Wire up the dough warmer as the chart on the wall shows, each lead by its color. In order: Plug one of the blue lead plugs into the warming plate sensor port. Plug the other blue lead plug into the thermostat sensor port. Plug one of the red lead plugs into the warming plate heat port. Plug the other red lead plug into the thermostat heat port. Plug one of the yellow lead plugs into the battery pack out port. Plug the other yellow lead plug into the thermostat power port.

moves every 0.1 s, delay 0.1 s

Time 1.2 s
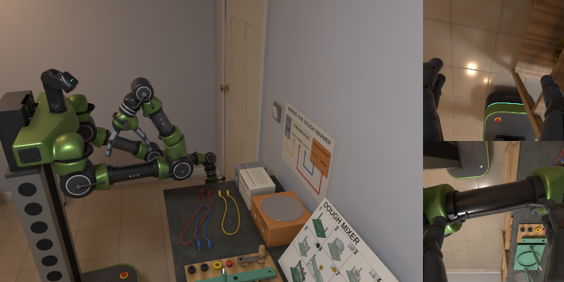C527 R423643522500600500596500528126t500425646i512574647m488574647e465668537 L500796655501600500529500404126t500575645i512426647m488426647e419711639

R499500499 L498498499
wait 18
R499498500 L498497499
R499495500e500497500 L498494499e502493501
R499490499e500492500 L498490499e502487501
R498485499e500487499 L498484499e503480501
R498480499e500482499 L498478499e502475501
R498475499e500477500 L498473499e501474500
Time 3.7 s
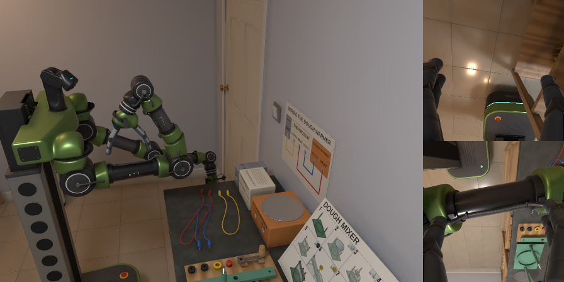C527 R423641522500600500596500528126t500425646i512574647m488574647e465666537 L500794655501600500529500404126t500575645i512426647m488426647e419709639

R499469499e500472500 L498468499e499476499
R499468499e500470500 L497467499e498478499
R499469500e500472500 L498468499e499475499
R499472500e500474500 L498471499e501472500
R499473499e500475500 L498471499e502470501
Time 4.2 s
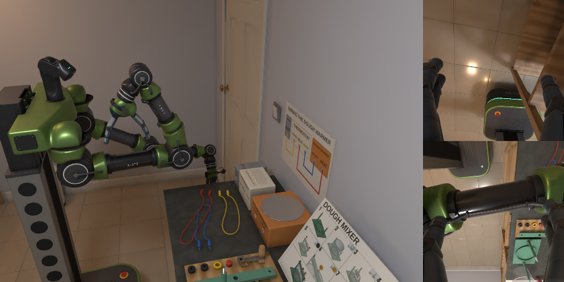C527 R423629522500600500596500529126t500425646i512574647m488574647e465654537 L500782655501600500529500404126t500575645i512426647m488426647e417701639

R499473499e500475499 L498471499e502469501
R499473499e500476499 L498472499e503468501
R498472499e500475500 L498472499e503469501
R498473499e500476500 L498472499e503469501
R499472499e500474500 L499471499e502470501
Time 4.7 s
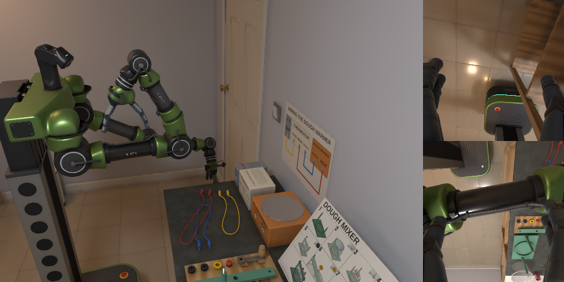C527 R423618522500600500596500528126t500425646i512574647m488574647e465643537 L500771655501600500529500404126t500575645i512426647m488426647e417690639

R499474499e500477500 L498473499e503470501
R499473499e500476500 L498472499e502471501
R499474500e500476500 L498472499e502470501
R499474500e500476500 L498472499e502469501
R499473500e500475500 L498471499e502469501
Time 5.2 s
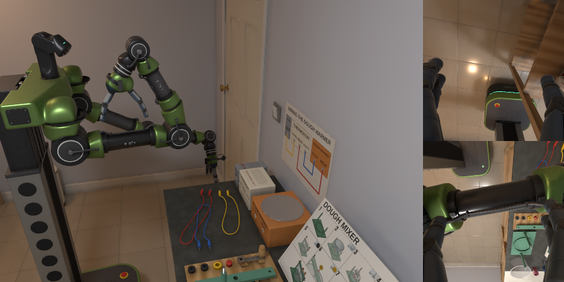C527 R423607522500600500596500529126t500425646i512574647m488574647e465632537 L500760655501600500529500404126t500575645i512426647m488426647e417679639

R498473499e500476499 L498472499e503468501
R498472499e500475499 L498471499e503469501
R498474499e500476499 L498473499e503468501
R499473499e500476499 L498472499e503469501
R499474499e500476499 L498472499e503468501
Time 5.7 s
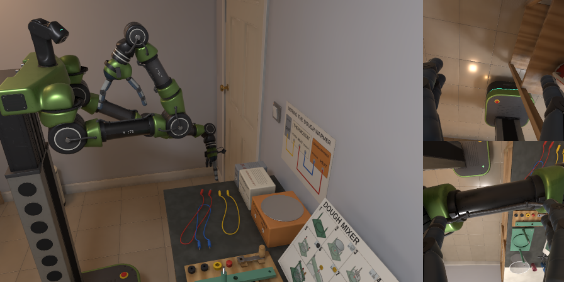C527 R423596522500600500596500528126t500425646i512574647m488574647e465621537 L500749655501600500529500404126t500575645i512426647m488426647e417668639

R499472499e500475499 L498471499e503468501
R499472499e500475499 L498471499e503468501
R498473499e500475500 L498471499e503468501
R498472499e500475500 L498471499e503469501
R498473499e500475500 L498471499e503469501
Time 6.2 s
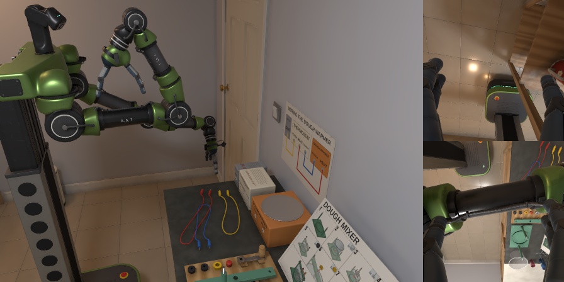C527 R423585522500600500596500528126t500425646i512574647m488574647e465610537 L500738655501600500529500404126t500575645i512426647m488426647e417657639

R499474499e500476500 L498473499e503468501
R499477499e500480499 L498476499e505465502
R499482499e499485499 L498480499e507464503
R499487499 L498485499e506472502
hold
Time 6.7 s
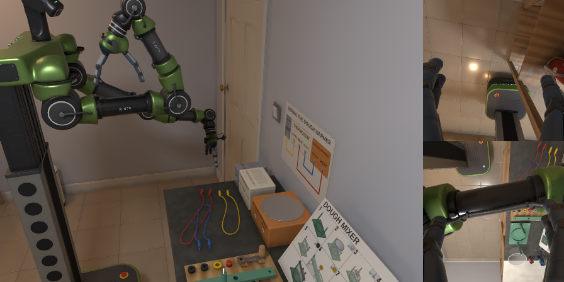C527 R423575522500600500596500529126t500425646i512574647m488574647e465600537 L500728655501600500529500404126t500575645i512426647m488426647e418645639

hold
hold
hold
R503500497503505504500t500508500i500492500m500492500 L499496495502506499500t500491500i500509500m500509500
R508502494507511508500t500512500i500488500m500488500 L500495490504512498500t500488500i500512500m500512500
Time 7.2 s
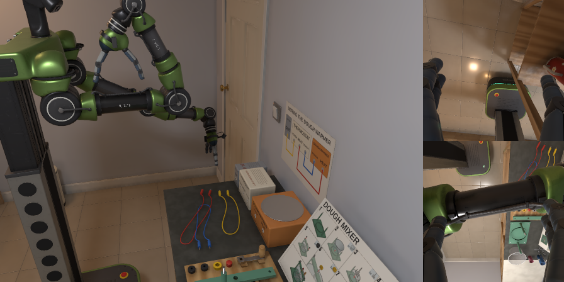C527 R423573522500600500596500528126t500425646i512574647m488574647e465599537 L500727655501600501529500404126t500575645i512426647m488426647e418642639

R515504491512518511500t500511500i500489500m500489500 L502493484506518496500t500488500i500512500m500512500
R521506488516523513500t500510499i500490499m500490499 L503492480507521496500t500489499i500511499m500511499
R526507485519526513500t500511500i500489500m500489500 L503491478508525495500t500489500i500511500m500511500
R528507485521527512500t500511500i500489500m500489500 L503490477509527495500t500489500i500511500m500511500
R528507485522528510500t500512500i500488500m500488500 L503490477510528494500t500488500i500512500m500512500
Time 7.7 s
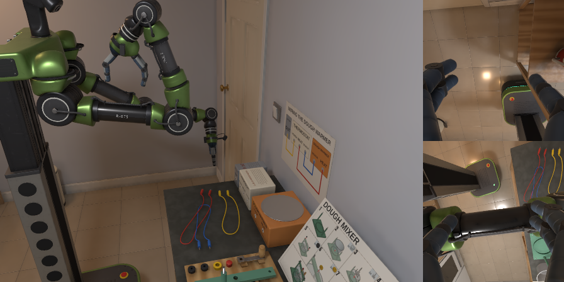C527 R430576519486597521599514503096t500443646i512556647m488556647e470607512 L502724649508599508502508400094t500556646i512445647m488445647e417646634

R528506485523528509500t500511499i500489498m500489498 L503490477510528494500t500488498i500512497m500512497
R528506484523529507500t500511495i500489494m500489494 L503490478510528494500t500489494i500512493m500512493
R529506484523529506500t500512489i500488488m500488488 L503490477510529494500t500488487i500513487m500513487
R529506483523529506500t500513485i500488486m500488486 L504490477510529494500t500488486i500512487m500512487
R529506483524529506500t500511488i500489489m500489489 L503490477511529494500t500489489i500510490m500510490
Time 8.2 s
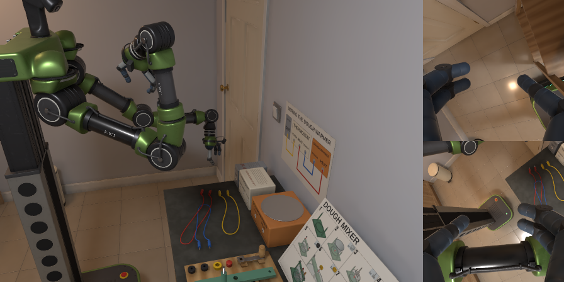C527 R443578514490583555591530471059t500461639i512537639m488537639e463621480 L504721639522596516464523410057t500538638i512465638m488465638e414652626

R530506482524528506500t500511493i500490494m500490494 L503489477511528494500t500489494i500510495m500510495
R530506481525527506500t500510497i500490498m500490498 L502490477511528494500t500490498i500509498m500509498
R529505480526526506500t500506499i500494499m500494499 L502489477511528493500t500494500i500505500m500505500
R529505479528525507500t500505500i500495500m500495500 L501489477511528493500t500495500i500505500m500505500
R529504478529523507500t500505500i500495500m500495500 L501488476511528493500t500498499i500501499m500501499
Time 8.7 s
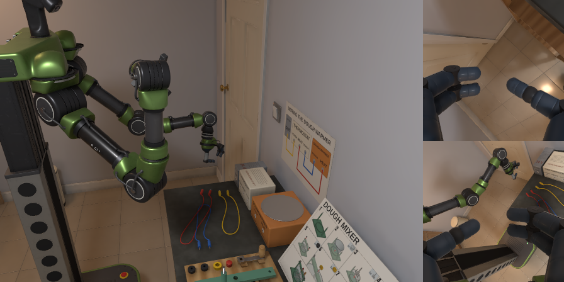C527 R456580506510558581572552454031t500475629i512523630m488523630e448639463 L506716630538591519435541436030t500524630i512477631m488477631e411657619

R528504477530522507500t500505498i500496499m500496499 L500489476511528494500t500491495i500507497m500507497
R527504477531520507500t500503500i500497500m500497500 L500488476511528494500t500497498i500502499m500502499
R527504477532519507500t500506497i500495498m500495498 L499488476512528495500t500491496i500507498m500507498
R526504476532518507500t500499501i500500501m500500501 L498487475512528495500t500501502i500500501m500500501
R525504476533517507500t500499501 L498487475512528495500t500494498i500505499m500505499
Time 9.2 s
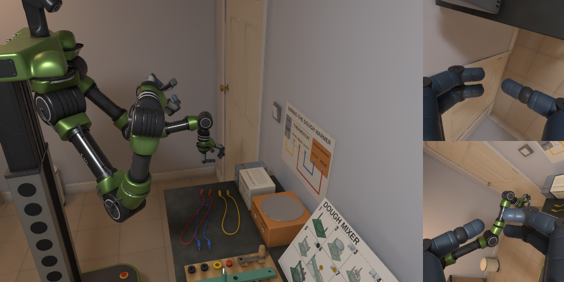C527 R469581497532522592552577464019t500482628i512518630m488518630e430657462 L507712620552584515420554473017t500516626i512483629m488483629e406663612

R523503475533517508500i500502501m500502501 L497486474512528495500t500505503i500498502m500498502
R522503475533516508500 L496485474512528495500
R521502475533516508500 L495484473513528496500t500505503
R521502475533516509500 L494484474513528497500
R520502475533516510500 L494483473513528497500
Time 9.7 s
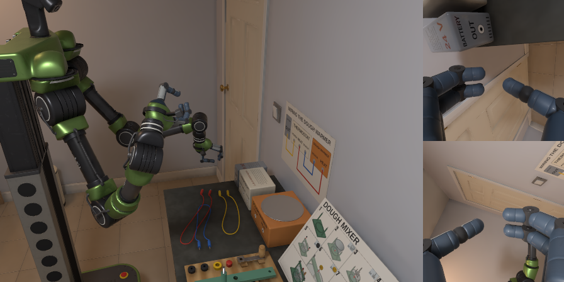C527 R479582486552484584538592494023t500480629i512519631m488519631e414671472 L506706608562578505422561516021t500520629i512482630m488482630e400667607

R519502475533515510500 L493483472513528498500i500499500m500499500
R518502474533515510500 L492482472514527498500
R517502473533515511500 L491480471514527499500
R517503473533515512500 L489480471514527500500
R517503472533514513500 L489479471514527500500
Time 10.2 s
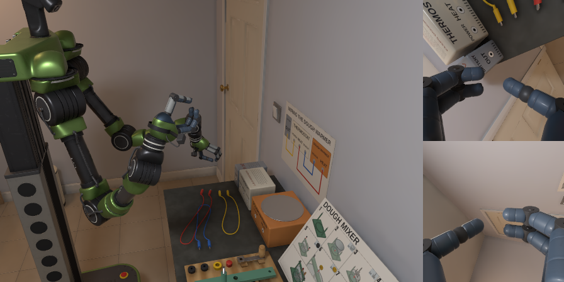C527 R488582474571460557526591531023t500480629i512519631m488519631e403679484 L503699597564577495438555555022t500520629i512481631m488481631e396669602

R517503472533514513500 L488478470514528501500
R517503472533513513500 L487477469514528501500
R516503472533513513500 L486476469515527502500
R514503472534512513500 L485475468515527502500
R512502473534511513500 L484474468515527503500
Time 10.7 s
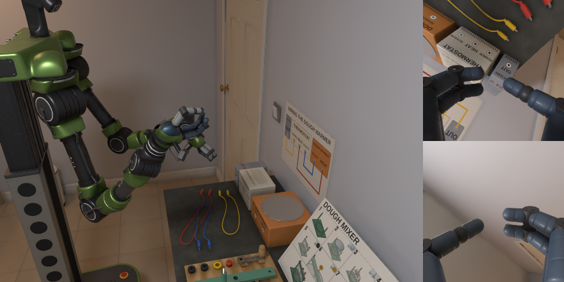C527 R496584461587456522520573566023t500480629i512519631m488519631e397681491 L498690584559580487465540585022t500520629i512481631m488481631e394670597

R509502473534510513500 L483473468514527503500
R507503474535508513500 L482472468514527503500
R504504474535507512500 L482472467515527503500
R501505474536504512500 L481472466515527504500
R498506474536502512500 L480471466515527504500
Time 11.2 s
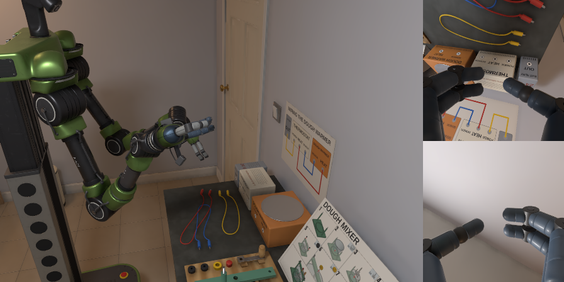C527 R500586449594468492520537591023t500480629i512519631m488519631e403680491 L492679570549585483499520598022t500520629i512481631m488481631e393669591

R496507475536498512500 L479471466515527504500
R494507478533496511500 L479472468514525503500
R494506486524496509500 L485479477510518502500
hold
L496496497502504501500
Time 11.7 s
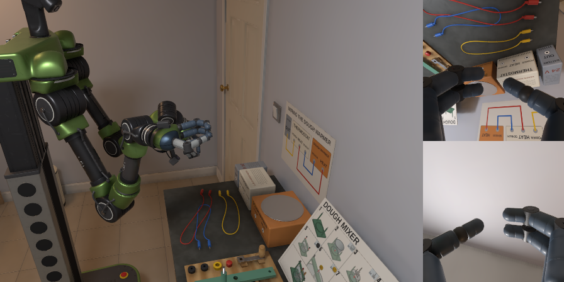C527 R499589440598486485515498599023t500480629i512519631m488519631e414674483 L485669558540590485530503595022t500520629i512481631m488481631e394667583

L498499501
hold
hold
L498499500
hold
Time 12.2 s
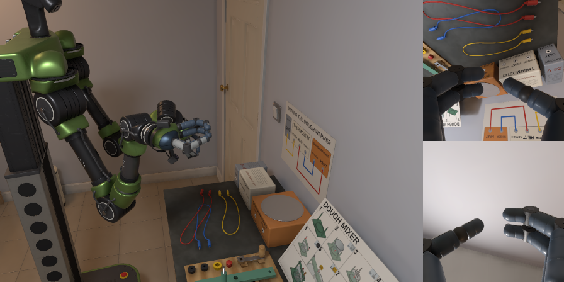C527 R499589439598489485514494599023t500480629i512519631m488519631e416673482 L484668557539591485533501594022t500520629i512481631m488481631e394667583

R497498499 L497498500
hold
R497497500
L498499501
hold
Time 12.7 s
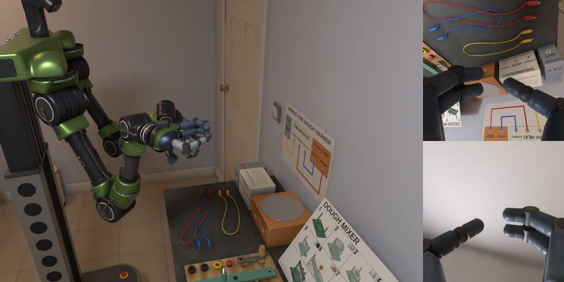C527 R499589439598489485514494599023t500480629i512519631m488519631e416673481 L484668557539591485533501594022t500520629i512481631m488481631e394667582

hold
R494501495511497504500 L492490490504508501500
R489503490520494508500 L486482481508515502500
R485504488526492511500 L483477475510520502500
R482505489525492513500 L483478475510519502500
R482504492522493512500 L485481479509517501500
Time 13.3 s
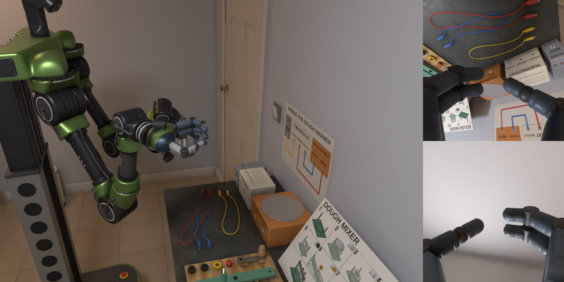C527 R497590437599495488511482598023t500480629i512519631m488519631e420669475 L481665553536592486542497591022t500520629i512481631m488481631e394666579

R484503495518495511500 L487485484508514501500
R489501498 L491490491
R493500500 L495494496
R496499501502499502500 L497497499501502500500
hold
